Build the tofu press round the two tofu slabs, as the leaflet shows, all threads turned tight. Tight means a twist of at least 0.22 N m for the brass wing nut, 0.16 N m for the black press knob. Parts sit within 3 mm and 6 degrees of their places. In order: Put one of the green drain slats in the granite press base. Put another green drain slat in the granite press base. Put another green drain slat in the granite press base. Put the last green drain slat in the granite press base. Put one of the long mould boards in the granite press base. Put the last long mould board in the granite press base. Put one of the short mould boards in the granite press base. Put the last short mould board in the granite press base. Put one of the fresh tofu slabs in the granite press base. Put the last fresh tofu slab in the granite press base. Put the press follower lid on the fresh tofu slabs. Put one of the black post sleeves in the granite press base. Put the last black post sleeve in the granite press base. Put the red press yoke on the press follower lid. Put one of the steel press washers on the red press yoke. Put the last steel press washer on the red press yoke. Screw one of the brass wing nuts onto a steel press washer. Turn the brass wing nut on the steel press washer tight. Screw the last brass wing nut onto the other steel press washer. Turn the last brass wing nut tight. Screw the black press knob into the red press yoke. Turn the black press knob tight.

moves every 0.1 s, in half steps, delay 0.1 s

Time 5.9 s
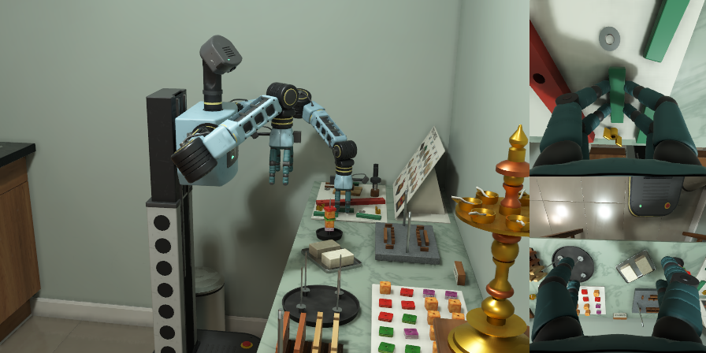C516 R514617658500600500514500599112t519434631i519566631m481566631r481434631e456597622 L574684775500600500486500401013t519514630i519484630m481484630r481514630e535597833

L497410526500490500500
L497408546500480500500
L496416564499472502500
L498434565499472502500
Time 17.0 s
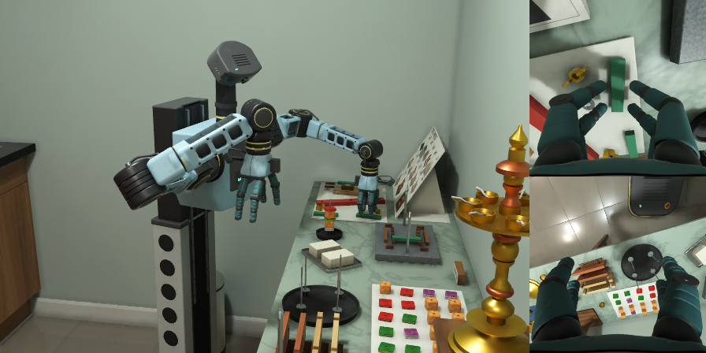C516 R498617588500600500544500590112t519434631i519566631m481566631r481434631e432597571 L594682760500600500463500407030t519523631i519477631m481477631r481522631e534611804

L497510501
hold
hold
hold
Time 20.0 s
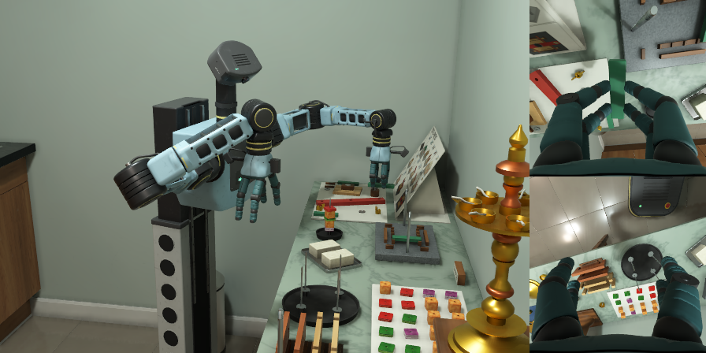C516 R498617588500600500544500590112t519434631i519566631m481566631r481434631e432597571 L600648741500600500469500405014t519514630i519485631m481485631r481515631e547601795

L538478379500488500500e571454407
L538524379498488499500e564472405
L537560385498488499500
L529590406498490499500
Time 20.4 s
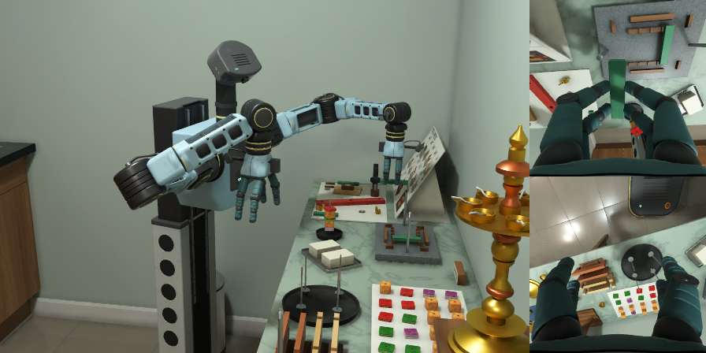C516 R498617588500600500544500590112t519434631i519566631m481566631r481434631e432597571 L607642722499600501476500403014t519514630i519485631m481485631r481515631e559593780

L523610426498492499500
L516622447499494497500
L510624462
L505608480
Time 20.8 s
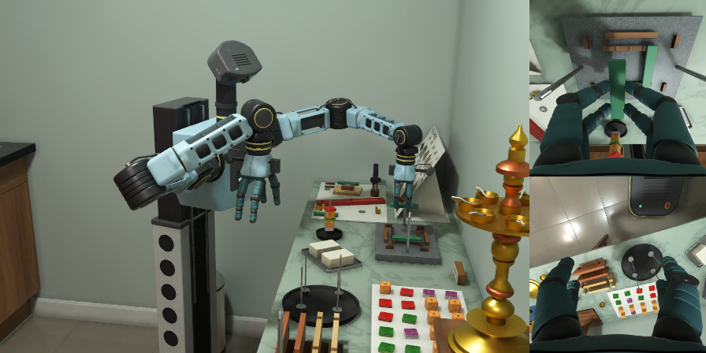C516 R498617588500600500544500590112t519434631i519566631m481566631r481434631e432597571 L612659707499600501481501402014t519514630i519485631m481485631r481515631e567596767

L503584490497498498500
L501552498
hold
hold
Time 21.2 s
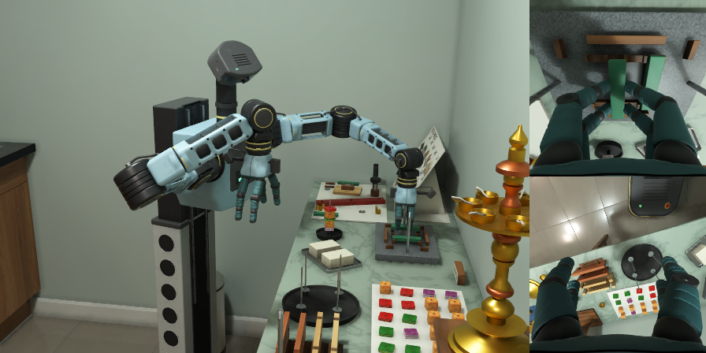C516 R498617588500600500544500590112t519434631i519566631m481566631r481434631e432597571 L613674704499600500482500402014t519514630i519485631m481485631r481515631e569601763

hold
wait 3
L498500503
hold
hold
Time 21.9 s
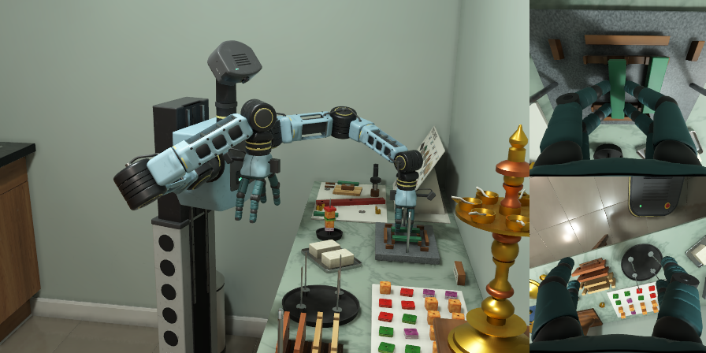C516 R498617588500600500544500590112t519434631i519566631m481566631r481434631e432597571 L613675704500600500482500402014t519514630i519485631m481485631r481515631e569602764

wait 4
L499498502500502500500
L503500504500504500500
hold
L501502503
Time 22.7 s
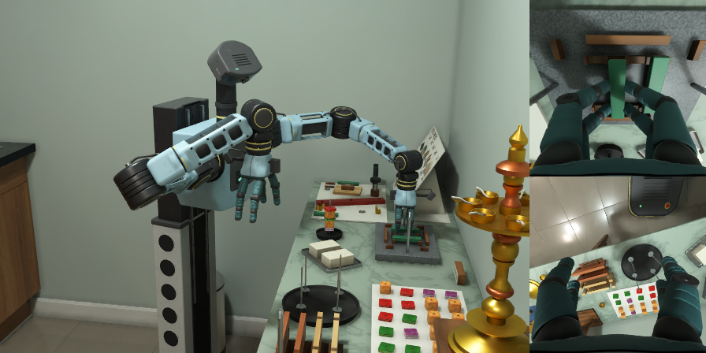C516 R498617588500600500544500590112t519434631i519566631m481566631r481434631e432597571 L613676704500600500481500402014t519514630i519485631m481485631r481515631e569602764

L499504502
L499508502
L499510502
L499512502
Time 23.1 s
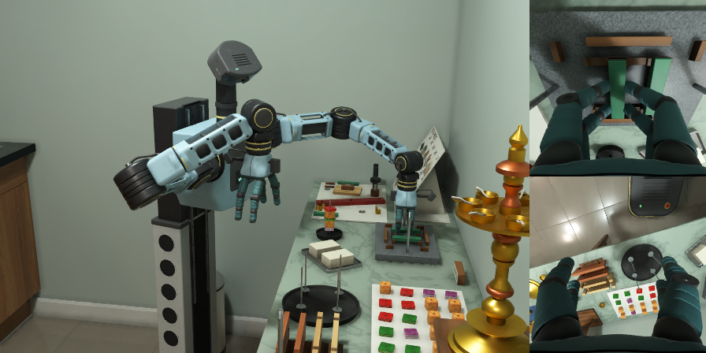C516 R498617588500600500544500590112t519434631i519566631m481566631r481434631e432597571 L614676704499600500481500402014t519514630i519485631m481485631r481515631e569602763

hold
L497504501t500479490i500534478m500535478r500466478
hold
hold
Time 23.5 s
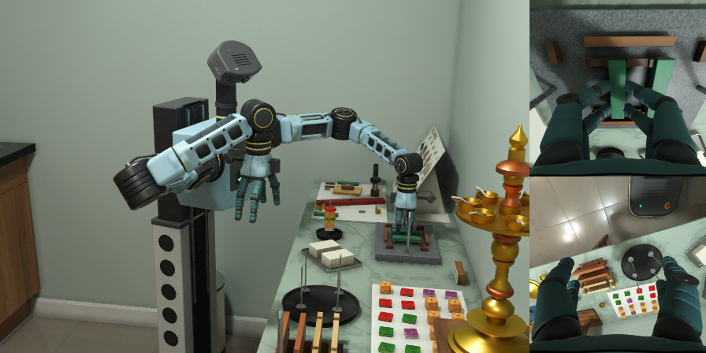C516 R498617588500600500544500590112t519434631i519566631m481566631r481434631e432597571 L614678704499600500481500402014t519515630i519485631m481485631r481515631e569603763

Lt500489495i500519491m500519491r500481491
Lt500499500i500499500m500500499r500500501
Lt500502500i500498500m500498500r500502500
L499502502t500504500i500496500m500496500r500504500
hold
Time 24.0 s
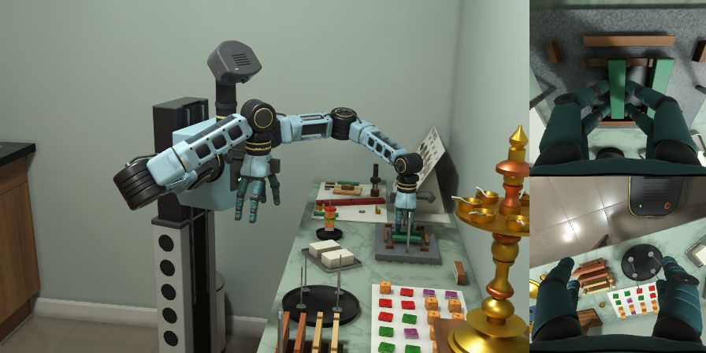C516 R498617588500600500544500590112t519434631i519566631m481566631r481434631e432597571 L614678704499600500481500402018t519517630i519482631m481482631r481517631e569603763

hold
Lt500502500i500498500m500498500r500502500
Lt500502501m500498500r500502500
L497484501t500502501m500498500r500502500
L497458501i500499500
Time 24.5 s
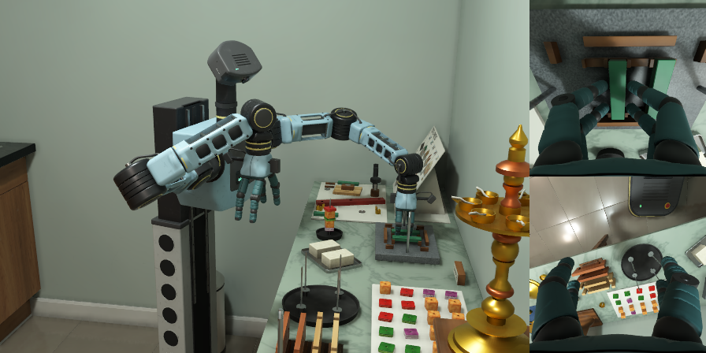C516 R498617588500600500544500590112t519434631i519566631m481566631r481434631e432597571 L614678704499600500481500402025t519521631i519479631m481479631r481521631e569603763

L495422504500498500500t500501500e496468507
L493388508500496500500e488454516
L489364512499492502500
L484354516501488503500
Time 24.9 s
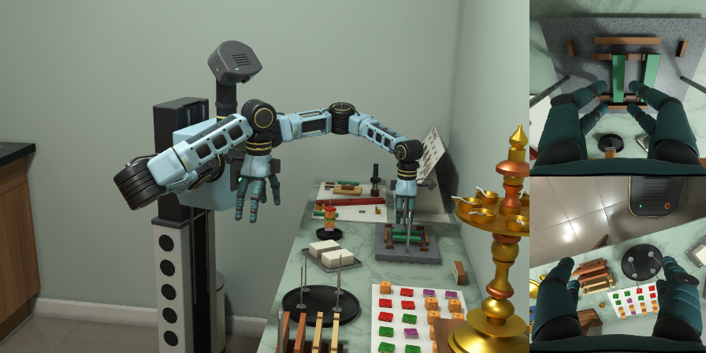C516 R498617588500600500544500590112t519434631i519566631m481566631r481434631e432597571 L613664705500600500482500402027t519522631i519478631m481478631r481522631e568598765

L468376533501476507500
L444422558501456510500
L422476582501438514500
L409520598499426518500
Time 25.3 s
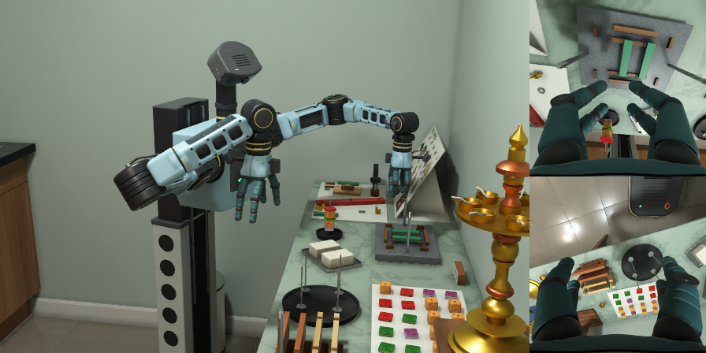C516 R498617588500600500544500590112t519434631i519566631m481566631r481434631e432597571 L607646711497600499499499400027t519522631i519478631m481478631r481522631e564592772

L403546604496422519500
L402556606496420519500
L400560605495420518500
L398560604493420517500
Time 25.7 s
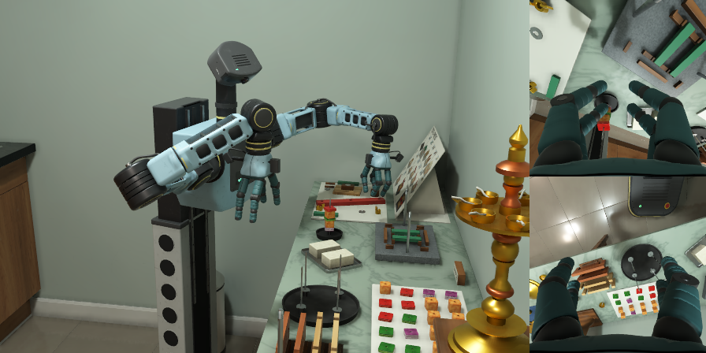C516 R498617588500600500544500590112t519434631i519566631m481566631r481434631e432597571 L591653728489599493544498410027t519522631i519478631m481478631r481522631e552599790

L398560604490420517500
L398558604489420515500e333580574
L399558602488420514500
L400558597487422511500
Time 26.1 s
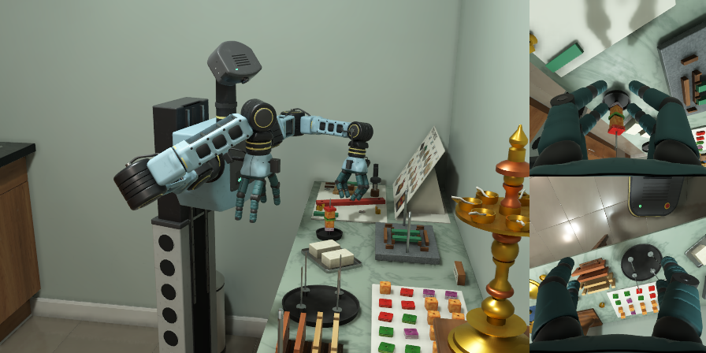C516 R498617588500600500544500590112t519434631i519566631m481566631r481434631e432597571 L574663746487597481580499440027t519522631i519478631m481478631r481522631e528611806

L410552587488432509500
L427542574490444506500e347534490
L448528551494462503500e391522485
L470516529498478503500
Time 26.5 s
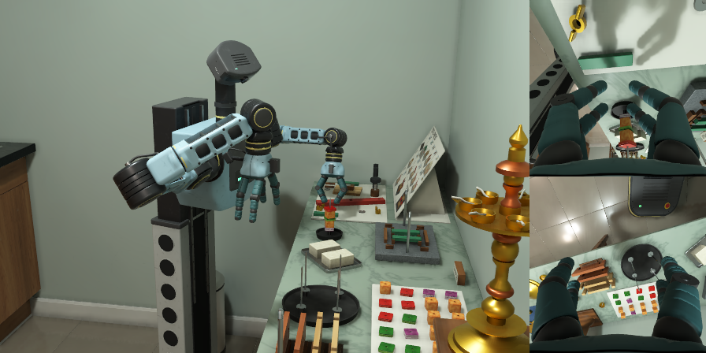C516 R498617588500600500544500590112t519434631i519566631m481566631r481434631e432597571 L560671759493595469597499475027t519522631i519478631m481478631r481522631e497621809

hold
hold
hold
L500500500500500500500
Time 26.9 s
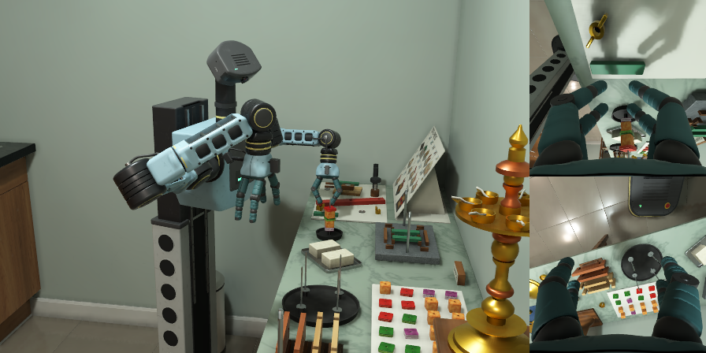C516 R498617588500600500544500590112t519434631i519566631m481566631r481434631e432597571 L557672762494595468598500481027t519522631i519478631m481478631r481522631e489623807

hold
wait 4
L498514499t500506500i500493500m500493500r500507500
L497528498t500518500i500482500m500481500r500519500
L496540495t500529500i500471500m500471500r500529500
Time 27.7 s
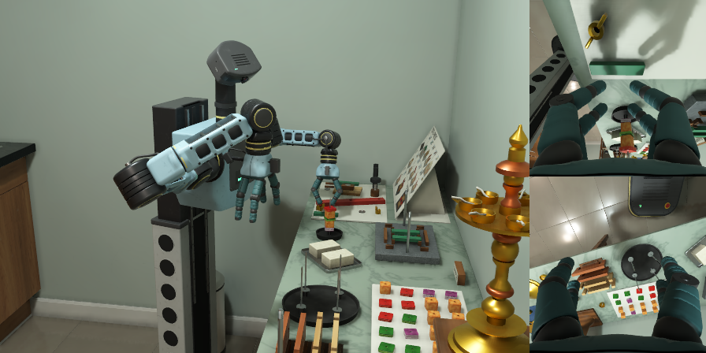C516 R498617588500600500544500590112t519434631i519566631m481566631r481434631e432597571 L557674762494595468598500481034t519525631i519475631m481475631r481525631e490623807

L497544498t500528500i500471500m500471500r500529500
L498542499e507486504
L498536499e506482506
L497522501e504484505
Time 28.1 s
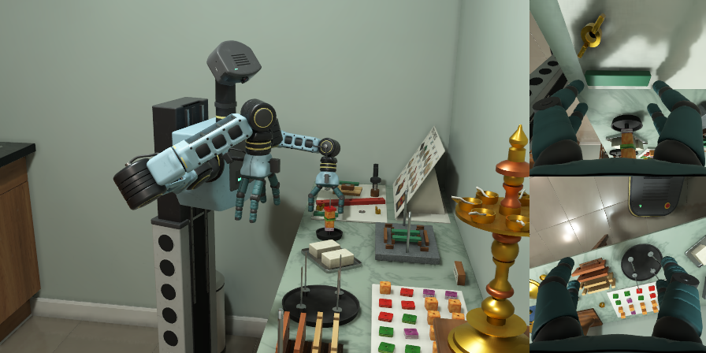C516 R498617588500600500544500590112t519434631i519566631m481566631r481434631e432597571 L557681761494595468598500481094t519556631i519446631m481446631r481554632e490622808

hold
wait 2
L500500500
hold
Lt500494500i500511501
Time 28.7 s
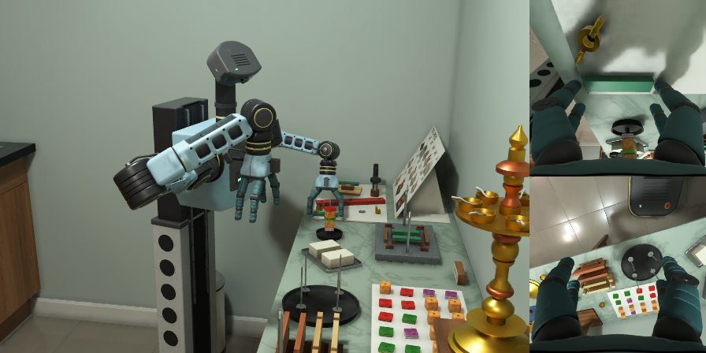C516 R498617588500600500544500590112t519434631i519566631m481566631r481434631e432597571 L557683761494595468598500481097t519557631i519443631m481443631r481557631e491620808

Li500513502
Lt500495500i500513501
Lt500497500i500512500
Lt500494500i500514500
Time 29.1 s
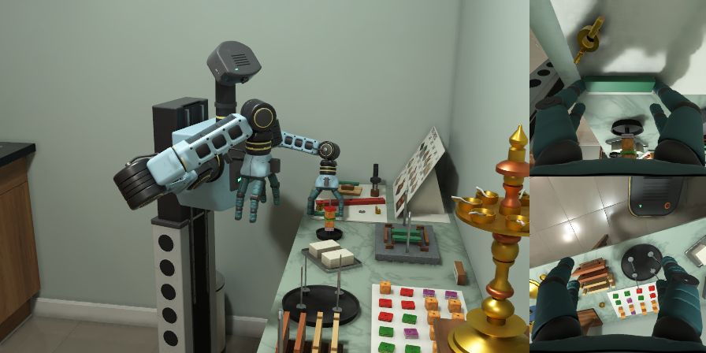C516 R498617588500600500544500590112t519434631i519566631m481566631r481434631e432597571 L557683761494595468598500481085t519553631i519452632m481443631r481557631e491620808

Lt500491500i500517500
Lt500487500i500517500
Lt500485501
Lt500483502
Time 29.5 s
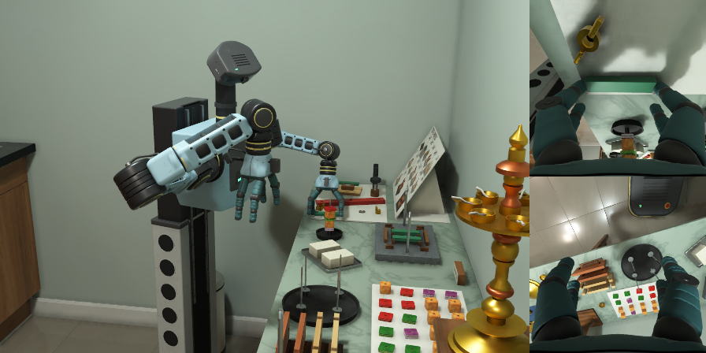C516 R498617588500600500544500590112t519434631i519566631m481566631r481434631e432597571 L557683761494595468598500481083t519552630i519453632m481443631r481557631e491620808

hold
hold
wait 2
L498498499
hold
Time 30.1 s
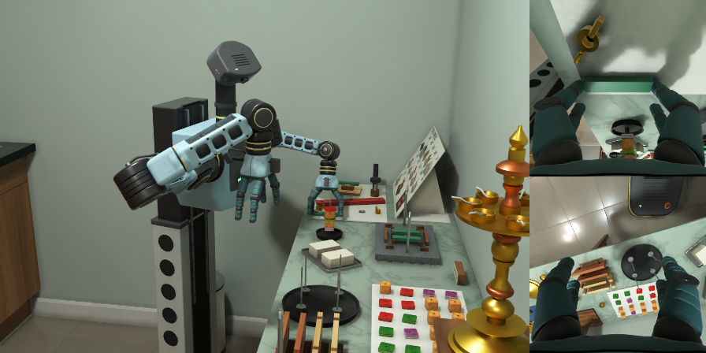C516 R498617588500600500544500590112t519434631i519566631m481566631r481434631e432597571 L557683761494595468598500481083t519549631i519450632m481443631r481557631e491620808

hold
L500500500
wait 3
L500470500500502500500
L505442496500508500500
L518418485500528500500e543496506
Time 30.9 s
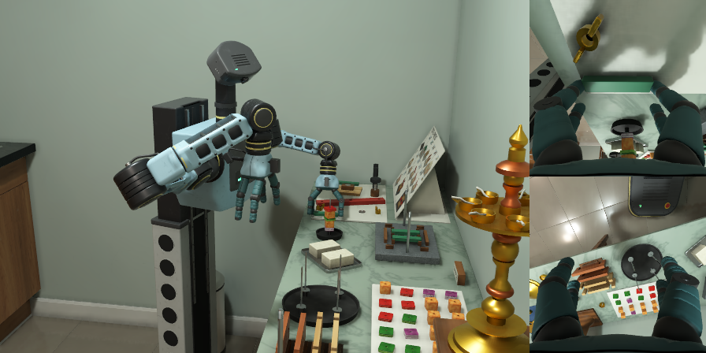C516 R498617588500600500544500590112t519434631i519566631m481566631r481434631e432597571 L557682761494595468598500481083t519549631i519450632m481443631r481557631e491620808

L533414473500550500500e585492508
L548424463499570502500e620486507
L558438457499580502500e637474501
L560450454499586502500e641466490
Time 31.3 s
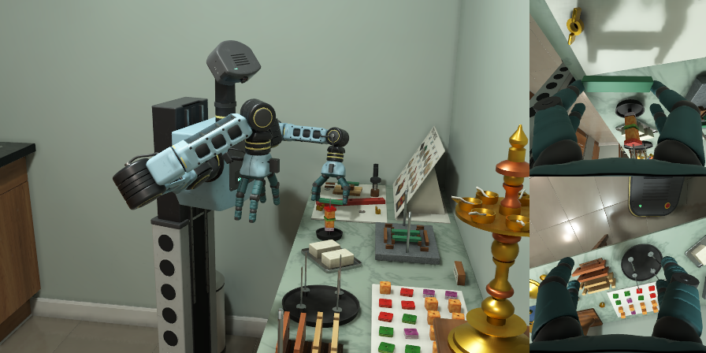C516 R498617588500600500544500590112t519434631i519566631m481566631r481434631e432597571 L562668757487595471591500458083t519549631i519450632m481443631r481557631e502618810

L559454453500586500500
L556454453498586499500
L556454453498586499500
L556454453498586499500
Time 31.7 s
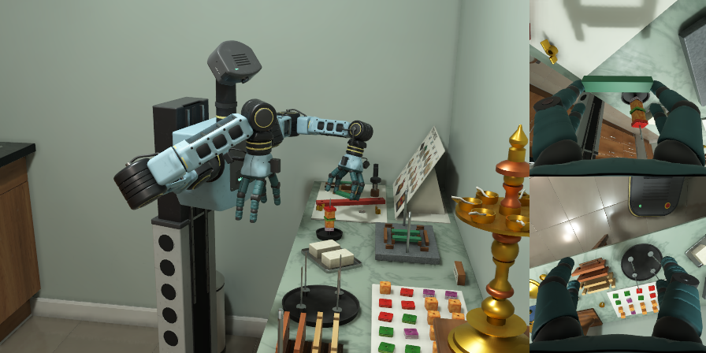C516 R498617588500600500544500590112t519434631i519566631m481566631r481434631e432597571 L572660750473594481559501419083t519549631i519450632m481443631r481557631e526611807

L556456453499586497500
L556456453499584497500
L556456453498584499500
L554456452500584500500e578456422
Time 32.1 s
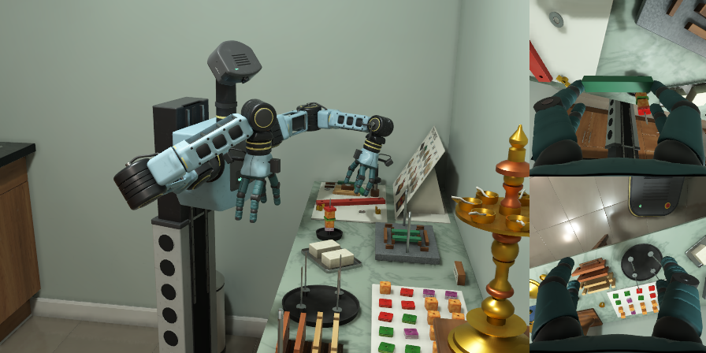C516 R498617588500600500544500590112t519434631i519566631m481566631r481434631e432597571 L582653742467594496511500401083t519549631i519450632m481443631r481557631e545604797

L554456452498586499500
L553454454499586497500
L553456454499586497500
L553458454499586497500
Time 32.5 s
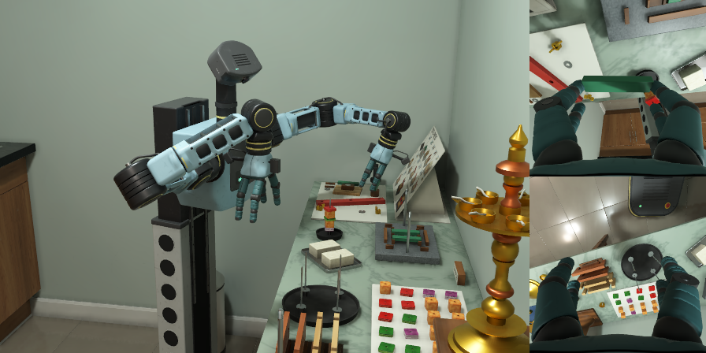C516 R498617588500600500544500590112t519434631i519566631m481566631r481434631e432597571 L592645735469594512461499408083t519549631i519450632m481443631r481557631e557597784

L553464454500586500500e533458425
L553474454500586500500e525452427
L554486457498586499500e520456431
L554508457499586497500e517476441
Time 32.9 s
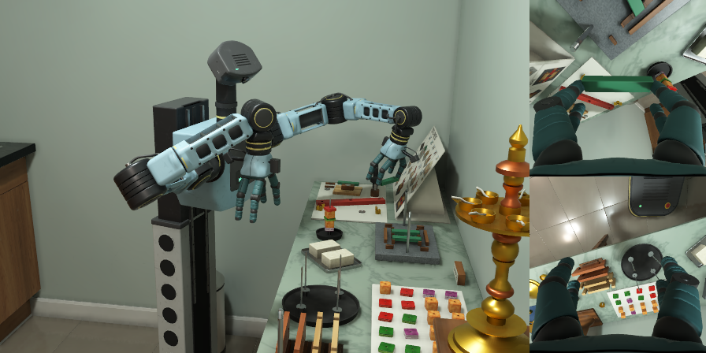C516 R498617588500600500544500590112t519434631i519566631m481566631r481434631e432597571 L602639727479594526421499439083t519549631i519450632m481443631r481557631e564590771

L553534459499584497500e518496448
L547576462499578497500
L542612466498568499500
L533636473498558499500
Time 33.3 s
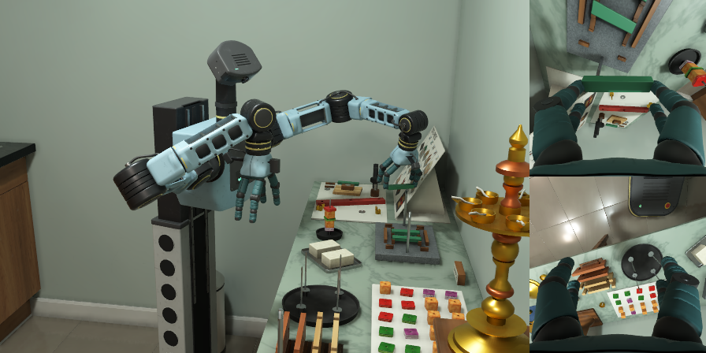C516 R498617588500600500544500590112t519434631i519566631m481566631r481434631e432597571 L612643719494594532401499484083t519549631i519450632m481443631r481557631e567588761

L528640479498548499500
L517622486498532499500
L508596493498518499500
L501558498
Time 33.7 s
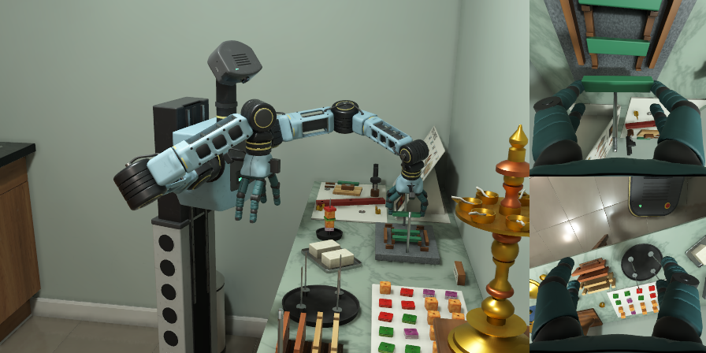C516 R498617588500600500544500590112t519434631i519566631m481566631r481434631e432597571 L618666715504594533401499514083t519549631i519450632m481443631r481557631e570597756

L499528502
hold
hold
L499498502498500499500
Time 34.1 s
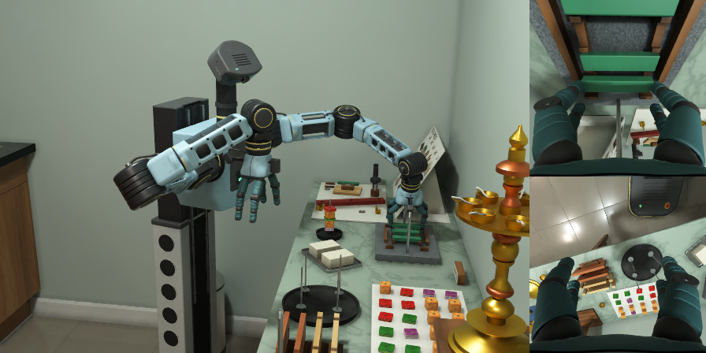C516 R498617588500600500544500590112t519434631i519566631m481566631r481434631e432597571 L618673715505595532402499518083t519549631i519450632m481443631r481557631e571600755

hold
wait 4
L497500501
L497500501497500501500
L496502503496500500500
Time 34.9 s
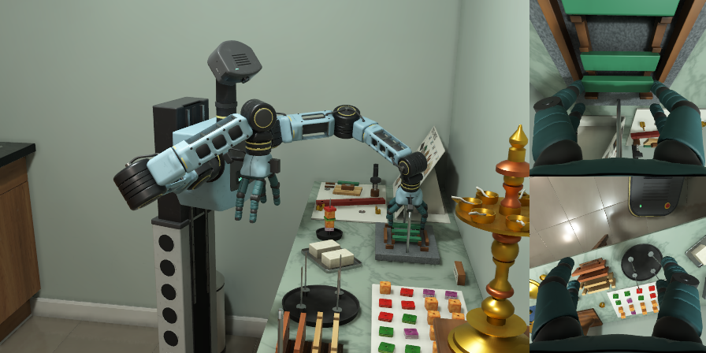C516 R498617588500600500544500590112t519434631i519566631m481566631r481434631e432597571 L618673715505595532402500518083t519549631i519450632m481443631r481557631e570600756

L496502503494500499500
L495504504
L496504503
L497508501
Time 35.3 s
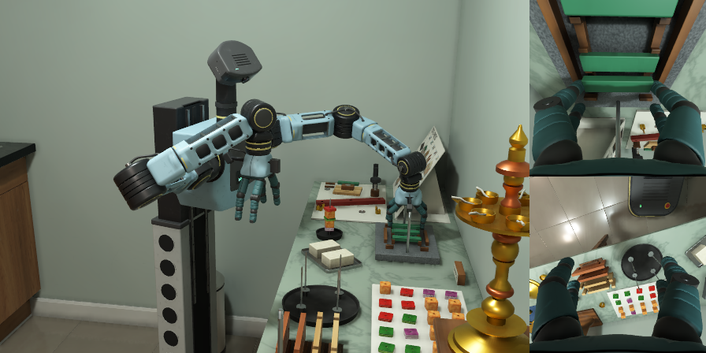C516 R498617588500600500544500590112t519434631i519566631m481566631r481434631e432597571 L618674715506596529402500518083t519549631i519450632m481443631r481557631e570600757

L499510502
L499508502
hold
hold
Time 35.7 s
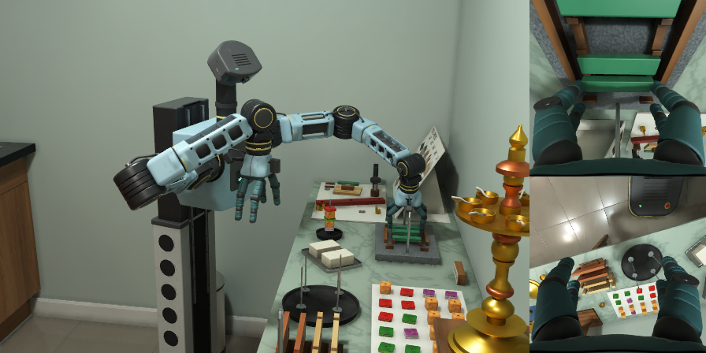C516 R498617588500600500544500590112t519434631i519566631m481566631r481434631e432597571 L618675715506596529402500518083t519549631i519450632m481443631r481557631e570600757

Lt500506500i500496500
Lt500510500i500494500
Lt500512499i500493500
Lt500507499
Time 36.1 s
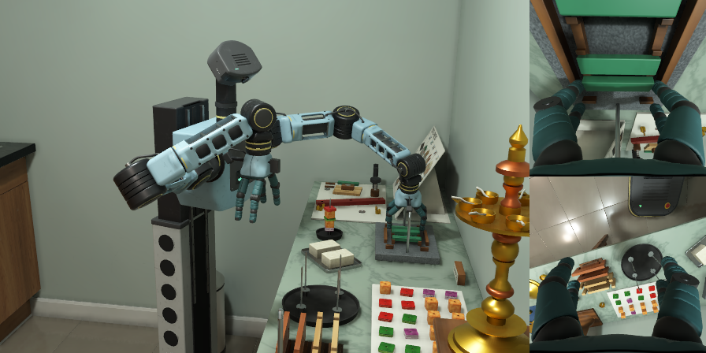C516 R498617588500600500544500590112t519434631i519566631m481566631r481434631e432597571 L618675715505596529402500518089t519553632i519448632m481443631r481557631e570601757

Lt500507498i500492499
Lt500506497i500490497
Lt500506496i500488496
Lt500505496i500489496
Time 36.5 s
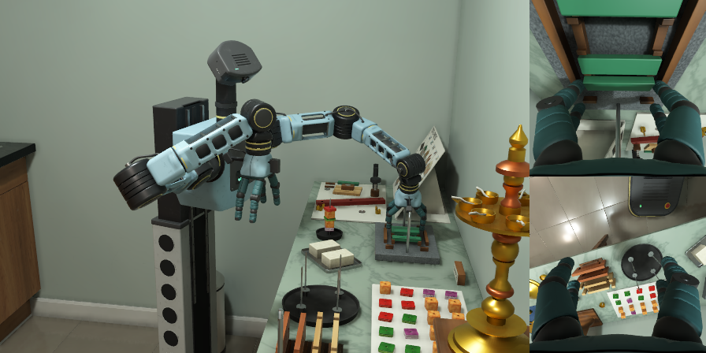C516 R498617588500600500544500590112t519434631i519566631m481566631r481434631e432597571 L618675715506596529402501518089t519554631i519448632m481443631r481557631e570600758

Li500489496
Lt500498501i500489496
Lt500496503i500490497
Lt500496503i500491498
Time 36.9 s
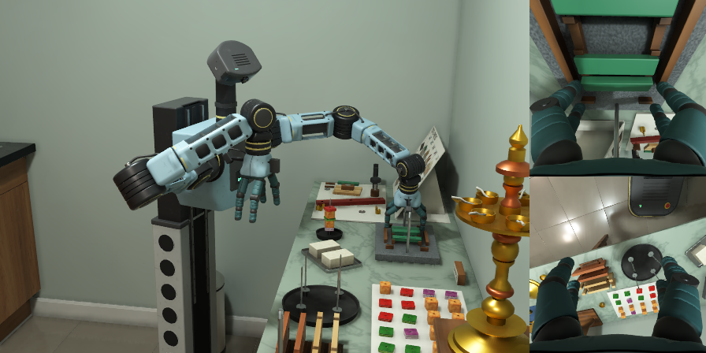C516 R498617588500600500544500590112t519434631i519566631m481566631r481434631e432597571 L617676715505596529402500518096t519557629i519446630m481443631r481557631e570601757

Li500494500
Lt500498501i500497501
L498484503500498500500t500503500m500499500r500501500
L496458507500494500500t500504500i500502501
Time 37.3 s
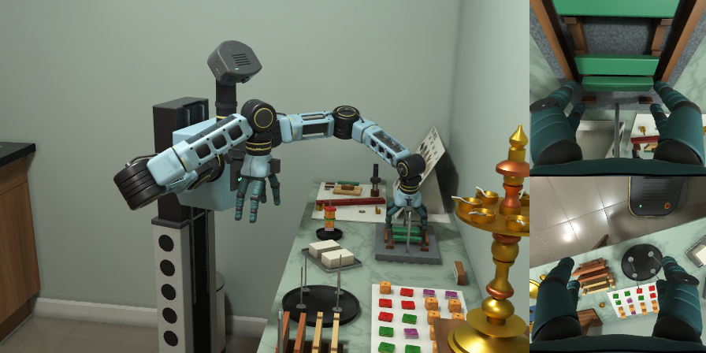C516 R498617588500600500544500590112t519434631i519566631m481566631r481434631e432597571 L618675715505596529402500518098t518555631i519441631m481443631r481557631e570601757

L495436520500478500500t500503500
L494426540500456500500
L491432557500434500500
L490444568500422500500
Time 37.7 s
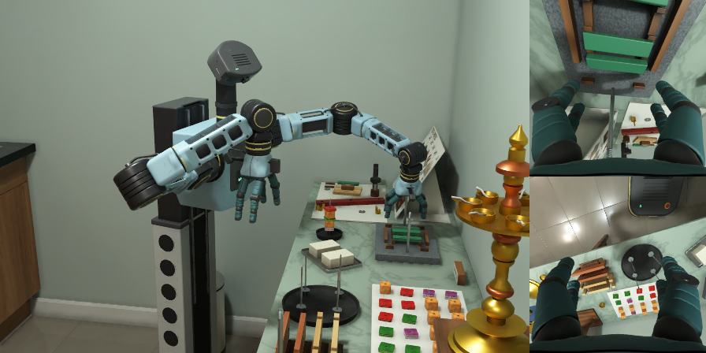C516 R498617588500600500544500590112t519434631i519566631m481566631r481434631e432597571 L617665719501596529400500502100t518558631i519442631m481442631r481558631e569598760

L490454570500416500500
L489460572501416503500
L489460572501416503500
L489460574502416501500
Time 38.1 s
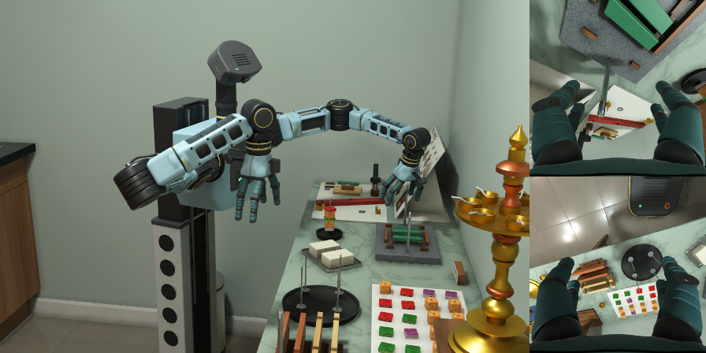C516 R498617588500600500544500590112t519434631i519566631m481566631r481434631e432597571 L615657731487596526411500454100t518558631i519442631m481442631r481558631e567596767

L487460573502416501500
L487460573502416501500
L487464573502416501500
L487472573501418503500e475498541
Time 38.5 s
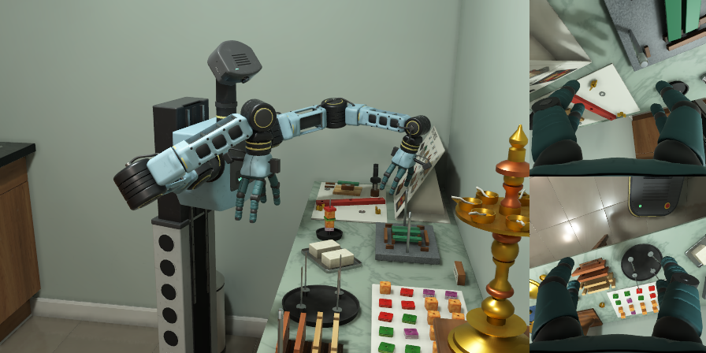C516 R498617588500600500544500590112t519434631i519566631m481566631r481434631e432597571 L613650743475596516445500417100t518558631i519442631m481442631r481558631e563596775

L487484573501418503500
L487494573501416503500
L487502573502416501500
L487506573500416500500
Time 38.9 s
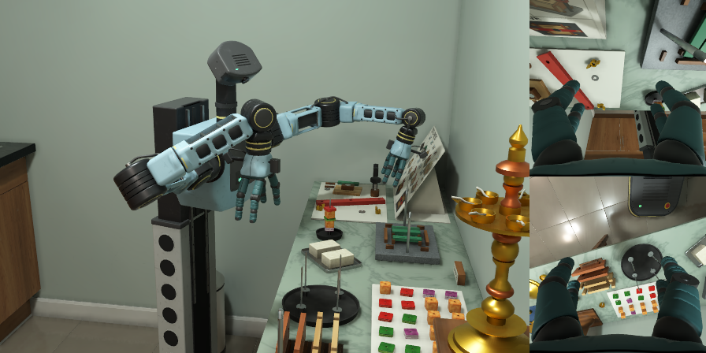C516 R498617588500600500544500590112t519434631i519566631m481566631r481434631e432597571 L610648755470595502492499400100t518558631i519442631m481442631r481558631e558597783

L487508573500416500500
L485508572500416500500
L485506572502416501500
L485506572502418501500
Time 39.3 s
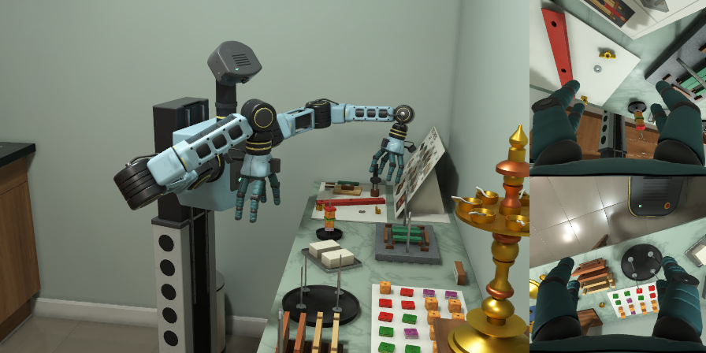C516 R498617588500600500544500590112t519434631i519566631m481566631r481434631e432597571 L608649767473595486541499409100t518558631i519442631m481442631r481558631e550600792

L485508572501418503500
L483508571499418502500
L483508571500416500500
L483506571500416500500
